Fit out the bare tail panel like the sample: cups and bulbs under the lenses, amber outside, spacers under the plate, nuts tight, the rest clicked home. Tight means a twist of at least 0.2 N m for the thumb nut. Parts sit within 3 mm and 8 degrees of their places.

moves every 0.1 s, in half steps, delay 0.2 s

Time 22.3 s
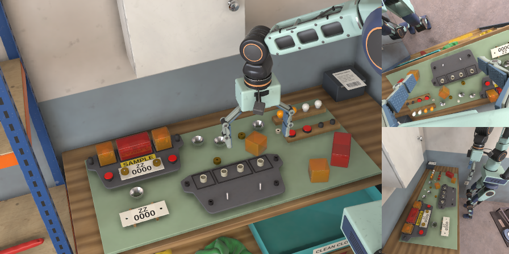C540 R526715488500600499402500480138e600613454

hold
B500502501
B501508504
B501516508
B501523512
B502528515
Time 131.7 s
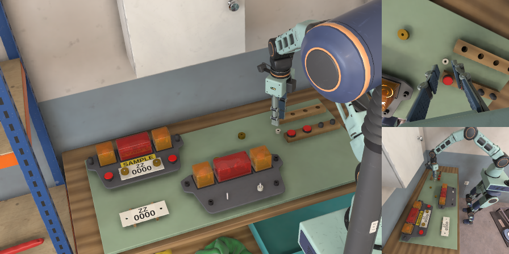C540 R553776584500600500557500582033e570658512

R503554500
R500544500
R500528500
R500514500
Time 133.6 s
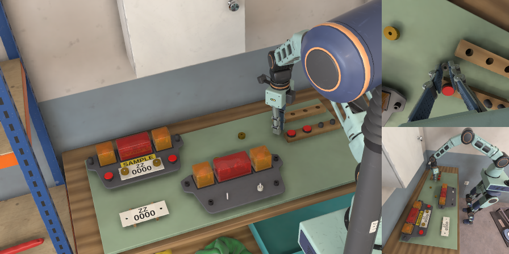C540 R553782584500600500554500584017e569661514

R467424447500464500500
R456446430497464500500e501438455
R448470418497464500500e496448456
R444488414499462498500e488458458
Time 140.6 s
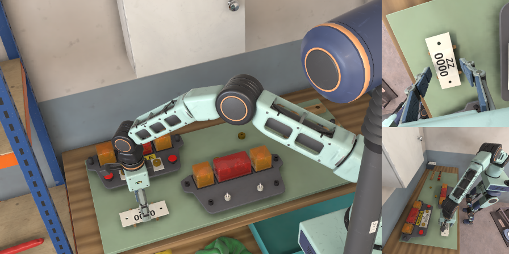C540 R442786496500600500470500595071e513671473

hold
hold
R500500500
hold
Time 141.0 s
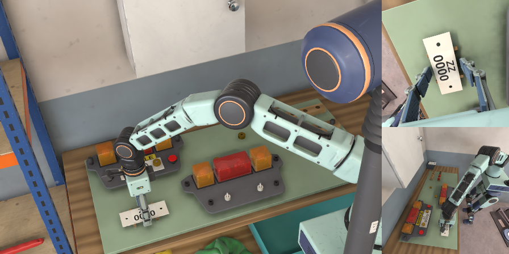C540 R442788496500600500470500595071e513672473

R500500500500502500479
hold
hold
hold
hold
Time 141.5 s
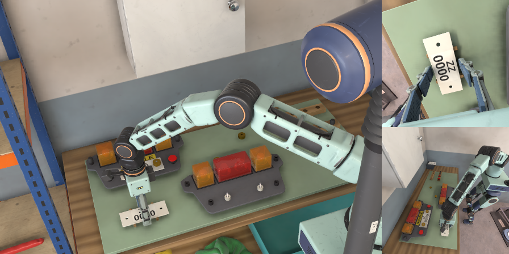C540 R442788496500600500471500596056e513672473

hold
R500500500500500500494
hold
hold
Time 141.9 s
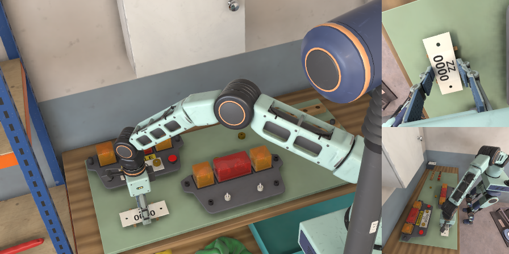C540 R442788496500600500471500596055e513672473

R503472500
R507442502
R522418504
R545416506
R567430511
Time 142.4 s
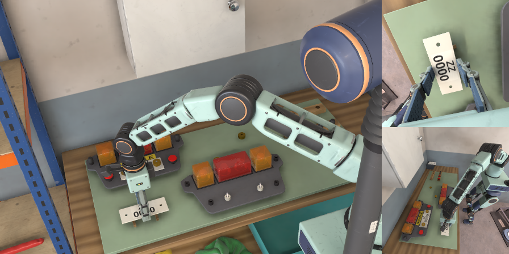C540 R443780497500600501470499596055e516663472

R587452515
R599472517499500498500
R605486518e563442515
R607494516
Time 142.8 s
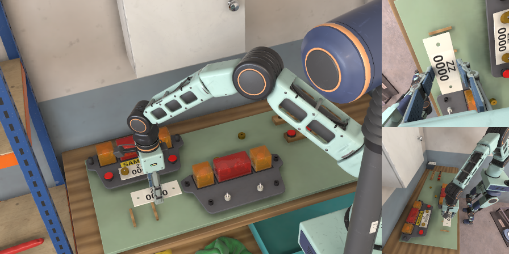C540 R459766499499600501470499595055e529645473

R604498516
R604498516
R604498516
R605498518
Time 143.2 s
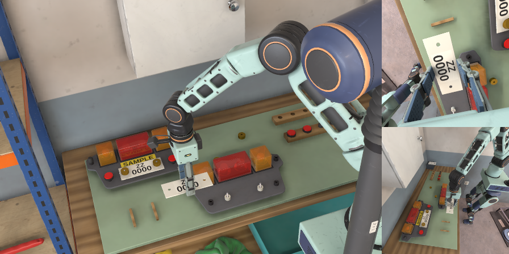C540 R482765503499600501470499595055e542635474

R604498516
R604504516
R600514514499500498500
R571536512
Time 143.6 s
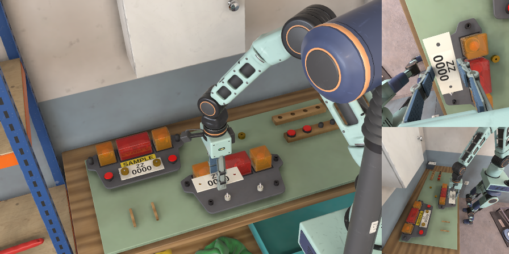C540 R508765507499600501470499595055e554628474

R543552507e499518533
R517548504
R504532502
R500516500
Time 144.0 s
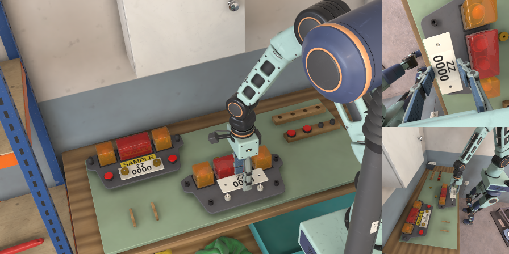C540 R518773509500600500470500595055e556630480

R499508498
hold
hold
hold
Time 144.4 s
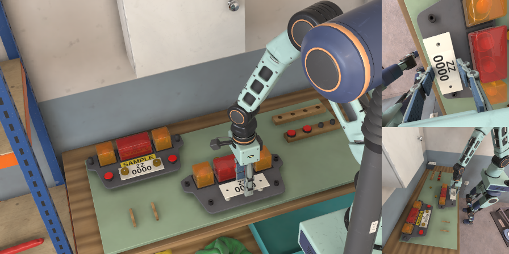C540 R518777509500600500470500595055e554631481

R501506502
R501512502
R500516500
R500518500
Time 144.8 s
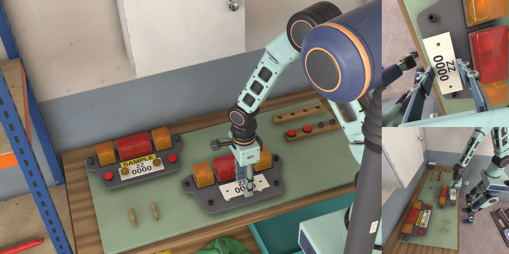C540 R518778509500600500470500596055e554632481

R500522500
R498520501
R500512500
hold
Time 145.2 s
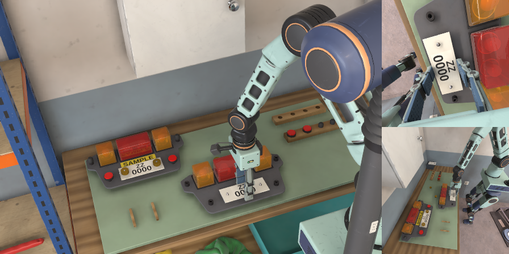C540 R518783509500600500470500595055e551635483

hold
R500502500500500500512
hold
R500500500
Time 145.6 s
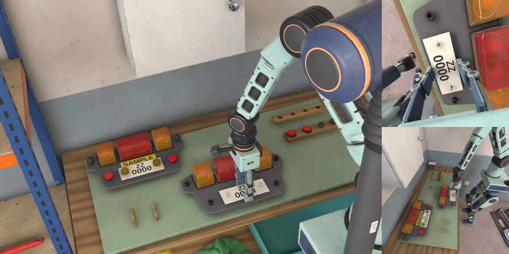C540 R518783509500600500470500595057e551635483

hold
hold
hold
R501474502500496500500
R501448504500486500497
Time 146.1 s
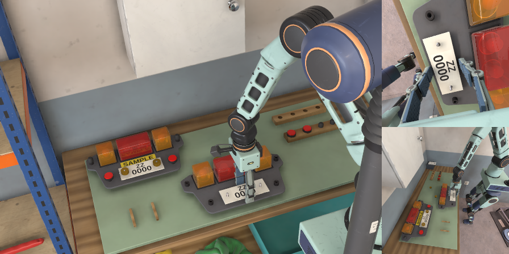C540 R518783509500600500470500595067e551635483

R502436511498452501500
R501436523497416503496
R504446541496400501500
R503456556496394501497e561508543
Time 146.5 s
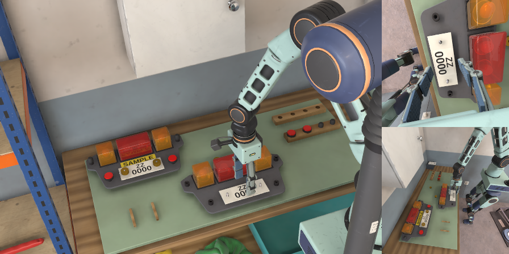C540 R519770512498600499439499579062e561629482

R504472566496396501500e553524555
R506482571494394500500
R506492571494394500500
R505498573496396498495
